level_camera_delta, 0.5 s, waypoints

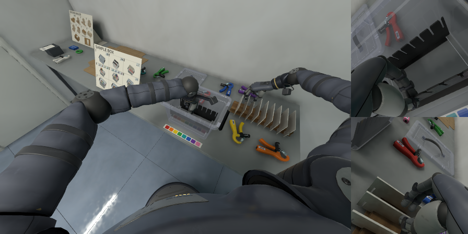R 450 510 504, -1 100 1, -85 -1 53, 13, tips 15 32 124, 24 60 125, 6 60 125, -10 40 66, -22 39 59. L 78 496 384, -16 96 -21, -45 -26 -85, 0, tips 14 -35 126, 20 -46 120, 7 -48 119, -10 -40 66, -21 -39 59. Base. Camera 618, 0 81 59, 100 0 0

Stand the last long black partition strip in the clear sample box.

R500522501500500500501t500500500i500501500m500500500r500500500l500500500 L496536495497497504500t501486496i500505498m499502498r500500500l500500500 B500500500
